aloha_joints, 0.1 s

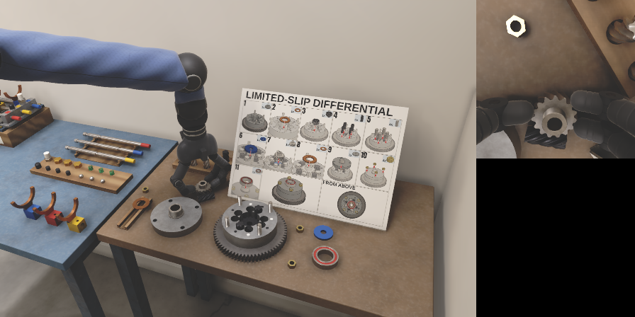R joints 101 -1 112 85 69 13 -101, 762 -649 815, 0 -1 -100, 29 -96 1, 38, tips 0 -33 159, 15 24 160, -15 30 160. Torso joints 615. Base. Camera -131 -587 1524, 81 -15 -57, -22 -97 -6
[1.768, -0.021, 1.956, 1.489, 1.196, 0.219, -1.763, 0.25, 0.000, -0.033, 0.159, 0.015, 0.024, 0.160, -0.015, 0.030, 0.160, 0.615, 0.000, 0.000, 0.000]

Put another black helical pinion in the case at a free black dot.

[1.782, -0.045, 1.950, 1.501, 1.206, 0.229, -1.750, 0.15, 0.000, -0.026, 0.156, 0.015, 0.017, 0.158, -0.015, 0.023, 0.158, 0.615, 0.000, 0.000, 0.000]
